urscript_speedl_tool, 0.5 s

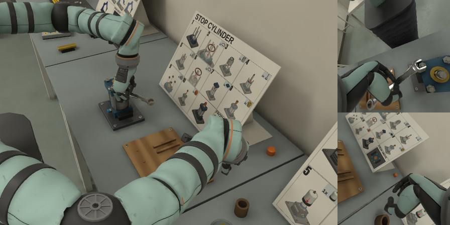R 149 579 494, 0 100 0, 67 0 74, 6, tips 15 26 91, 15 53 92, 6 36 62. L -117 553 750, 24 88 41, 44 -47 77, 3, tips 14 -27 91, 15 -47 91, 5 -38 53. Camera 687, 0 64 77, 100 0 0

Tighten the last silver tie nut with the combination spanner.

speedl(in_tool([0.000, 0.000, 0.000, 0.00, 0.00, 0.00]), a=5) # right
rq_move(235) # right
set_thumb([0.000, 0.000, 0.000]) # right
set_index([0.000, 0.000, 0.000]) # right
set_middle([0.000, 0.000, 0.000]) # right
speedl(in_tool([0.000, 0.002, 0.010, 0.00, 0.00, 0.00]), a=5) # left
rq_move(255) # left
set_thumb([0.000, 0.000, 0.000]) # left
set_index([0.000, 0.000, 0.000]) # left
set_middle([0.000, 0.000, 0.000]) # left
